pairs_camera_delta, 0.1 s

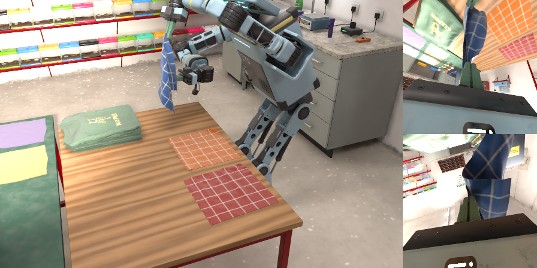R -150 -262 1800, -85 21 -48, 52 42 -74, 2. L -147 -433 1652, -28 96 5, 83 27 -49, 2. Base. Camera 1693, -2 -86 -50

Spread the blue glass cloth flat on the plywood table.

R: position x=-1 y=-1 z=+1 rotation rx=+0.0 ry=-1.3 rz=-0.8 grip=+3 | L: position x=+0 y=+1 z=-1 rotation rx=-0.2 ry=+1.3 rz=+0.8 grip=-2 | base forward=+0 left=+0 turn_left=+0.0
